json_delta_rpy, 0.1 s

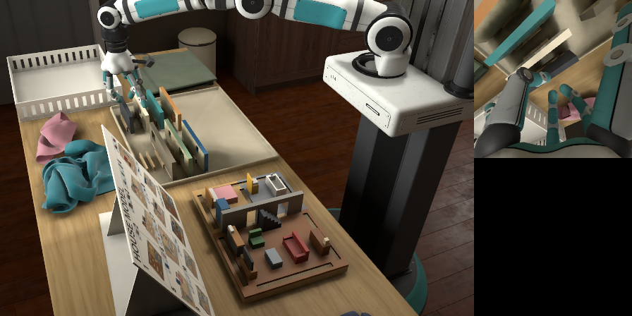R 695 -380 112, 0 7 -100, 100 2 0, 24, tips 0 -20 146, 113 -37 129, 12 16 146, -12 16 146, -112 -37 129. Base. Camera 920 954 867, -34 -73 -60, -92 40 3

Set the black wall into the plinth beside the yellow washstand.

{"arm": {"position": {"x": 0.3, "y": -0.2, "z": -0.3}}}
